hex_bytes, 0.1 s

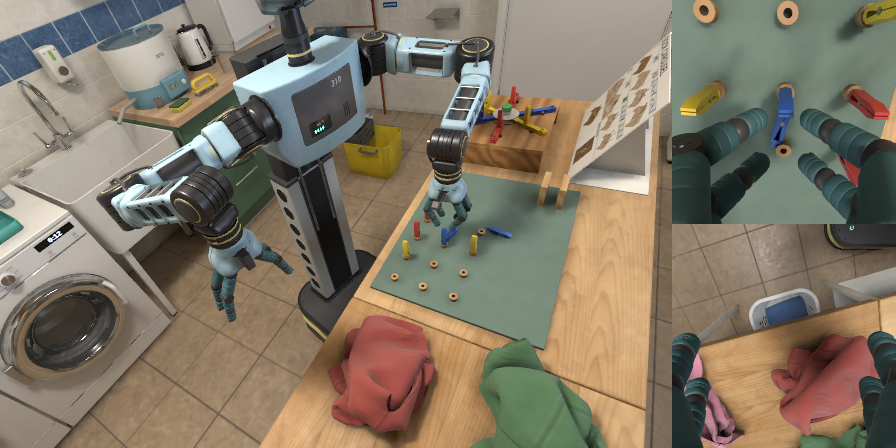R -256 518 417, 0 100 0, 72 0 69, 112, tips 19 -66 131, 19 66 131, -19 66 131, -19 -66 131. L 153 680 687, 0 100 0, -86 0 50, 21, tips 19 18 131, 19 -19 131, -19 -19 131, -19 19 131. Base. Camera 776, -13 68 72, 98 19 0

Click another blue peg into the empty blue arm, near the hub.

8008008008008008000008008008008008008008008008008008008007F78058367FF80B80FCE8800800800800800800800800800800800800800800800
